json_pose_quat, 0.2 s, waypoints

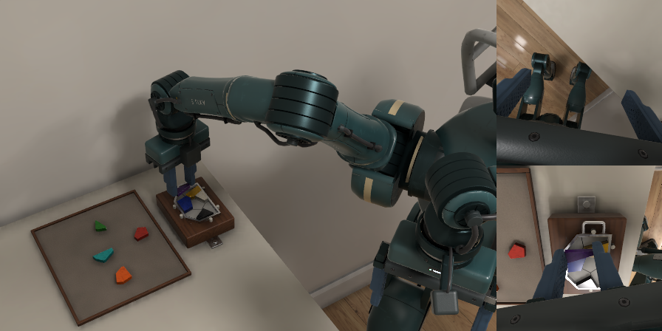R 176 -554 68, 1 0 -100, -94 34 -1, 32. L 412 -59 275, 0 0 -100, 0 -100 0, 110. Base. Camera 956 -29 984, -66 -32 -68, -45 89 0
{"right": {"position": [0.176, -0.554, 0.068], "rotation": [0.003, -0.576, 0.818, -0.002], "gripper": 0.032}, "left": {"position": [0.412, -0.059, 0.275], "rotation": [0.000, 1.000, 0.000, 0.000], "gripper": 0.110}, "base": [0.000, 0.000, 0.000]}

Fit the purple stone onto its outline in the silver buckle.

{"right": {"position": [0.156, -0.552, 0.063], "rotation": [0.000, -0.575, 0.818, 0.001], "gripper": 0.028}, "base": [-0.001, 0.000, 0.000]}
